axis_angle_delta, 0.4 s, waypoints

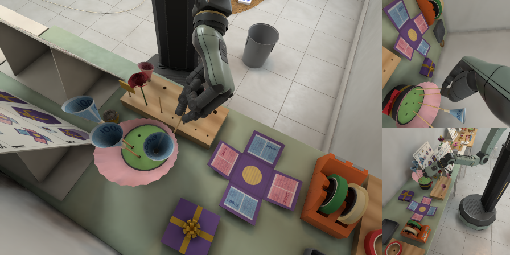R 709 140 979, 51 -55 -66, 73 69 -1, 0, tips 20 45 148, 23 64 150, 8 53 81, -14 50 72. Camera 944 165 1369, -46 -2 -89, -11 99 4

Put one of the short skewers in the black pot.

position: 2.8 -1.6 -1.5; rotation: -0.87 0.05 0.50 6.4; thumb: 0.1 0.5 -0.2; index: 0.1 -0.4 -0.1; middle: 0.0 0.0 0.0; ring: 0.0 -0.1 0.1
